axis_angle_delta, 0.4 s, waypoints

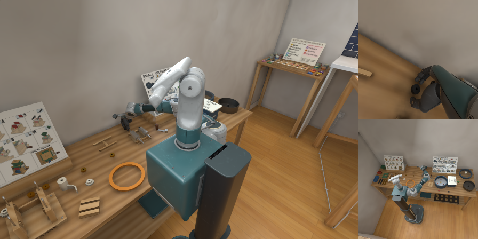R 756 -171 20, 0 0 -100, 99 -16 0, 43, tips 15 18 124, 24 76 126, 6 76 125, -10 40 66, -22 39 60. Base. Camera -234 347 815, 57 -61 -55, -71 -71 5

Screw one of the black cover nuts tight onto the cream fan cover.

position: 0.0 0.0 -0.2; rotation: 0.33 -0.80 -0.51 0.1; gripper: 3.8; thumb: 0.0 0.5 0.0; index: 0.0 -0.6 0.0; middle: 0.0 -0.5 0.0; ring: 0.0 0.0 0.0; little: 0.1 0.0 -0.1
base: 0.0 -0.1 0.0
